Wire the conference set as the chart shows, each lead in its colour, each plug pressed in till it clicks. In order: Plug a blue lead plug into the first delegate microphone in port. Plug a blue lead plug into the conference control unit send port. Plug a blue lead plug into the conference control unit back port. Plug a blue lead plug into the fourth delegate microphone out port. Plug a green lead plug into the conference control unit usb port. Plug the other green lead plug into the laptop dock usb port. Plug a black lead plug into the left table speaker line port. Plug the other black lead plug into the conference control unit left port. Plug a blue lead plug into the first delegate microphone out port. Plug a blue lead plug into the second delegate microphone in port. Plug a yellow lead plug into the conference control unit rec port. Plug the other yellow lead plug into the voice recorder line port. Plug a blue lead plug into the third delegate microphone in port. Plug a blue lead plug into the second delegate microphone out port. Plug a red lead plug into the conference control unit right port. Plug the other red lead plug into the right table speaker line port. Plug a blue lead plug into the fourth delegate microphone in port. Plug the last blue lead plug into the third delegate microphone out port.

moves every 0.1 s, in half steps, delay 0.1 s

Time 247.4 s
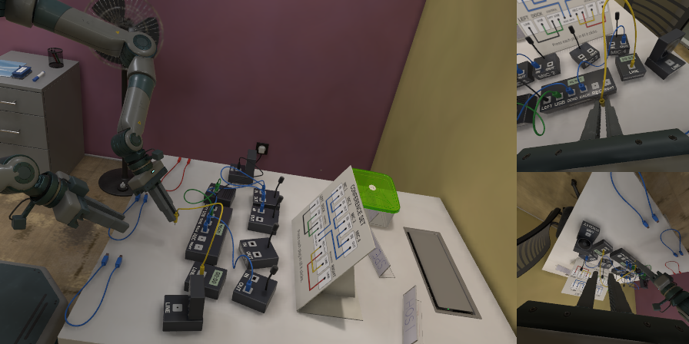C530 R446666455565564539449500586024e345601369 L469711523559580485476500403011e417612604

L585518497498480496500e498524436
L568516499500492497500
L550510502
L530504501
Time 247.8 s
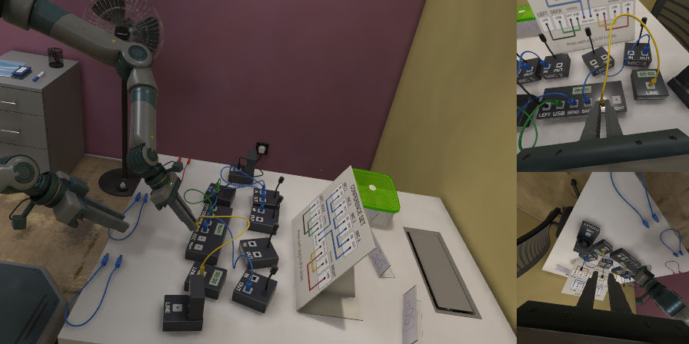C530 R446666455565564540449500586024e345601369 L484716522562578495492500400011e417617592

L517500501
hold
hold
hold
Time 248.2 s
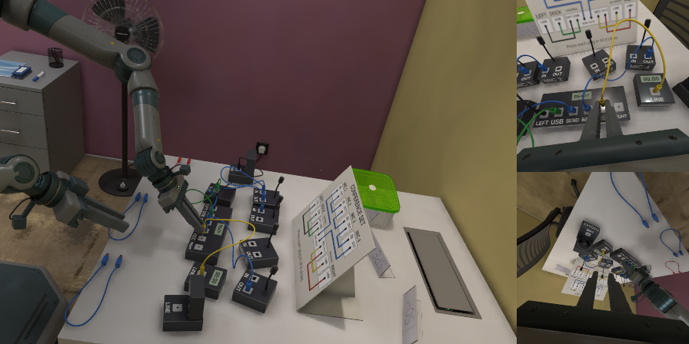C530 R446666455565564540449500586024e345601369 L489717522563578495492500400011e417618590

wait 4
L496504505
L495510506498500499500
L495514506
L496512505
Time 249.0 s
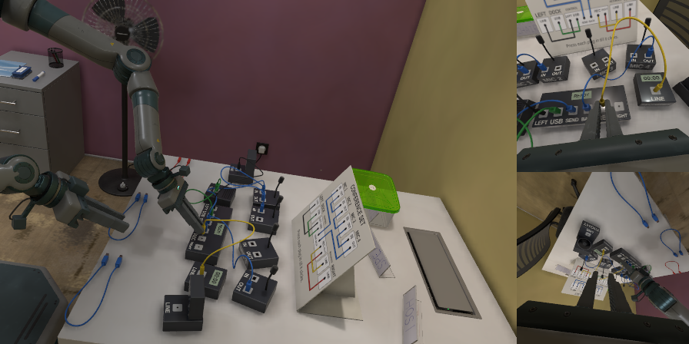C530 R446666455565564540449500586024e345601369 L488718522563578495492500400011e416618590

L497510503
L497510500501500498500
L497510500
L497510500
